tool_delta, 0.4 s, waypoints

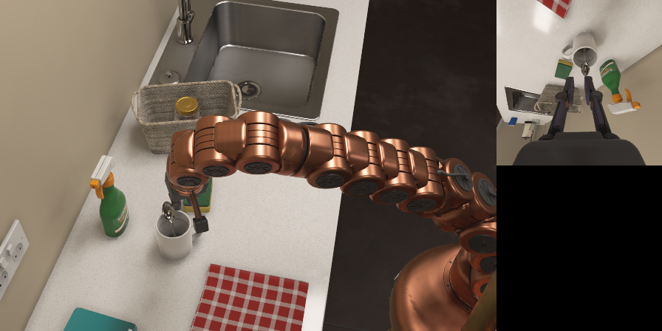R -116 1037 803, -13 94 31, -93 0 -38, 18. Camera 1263, 1 76 66, 100 -2 0

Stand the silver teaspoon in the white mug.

done
